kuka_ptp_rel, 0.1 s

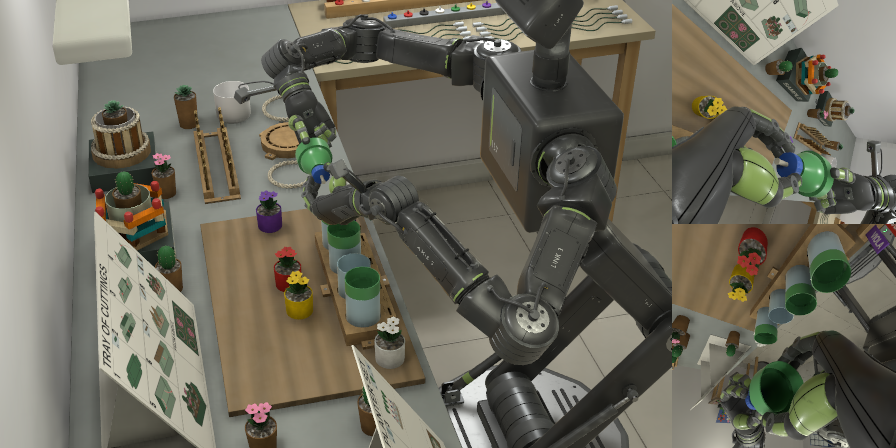R joints 88 45 -74 93 -45 73 -33, 466 -40 312, 1 100 0, -34 0 -94, 57, tips 14 11 124, 23 82 125, 6 83 125, -10 42 56, -22 42 51. L joints 62 52 -47 120 85 -50 127, 467 45 315, 1 -100 -1, -71 -1 70, 23, tips 16 -27 124, 24 -64 125, 6 -66 125, -10 -43 56, -22 -42 51. Torso joints 386. Base. Camera 707 1524 1301, -14 -80 -59, -98 20 -4

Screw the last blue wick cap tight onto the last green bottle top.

R: PTP_REL {A1 -0.83, A2 -2.15, A3 -0.38, A4 -4.65, A5 5.29, A6 4.29, A7 5.03}
R: GRIP(42.1)
L: PTP_REL {A1 -3.93, A2 0.67, A3 0.35, A4 1.49, A5 -7.89, A6 7.37, A7 -4.62}
L: GRIP(8.4)
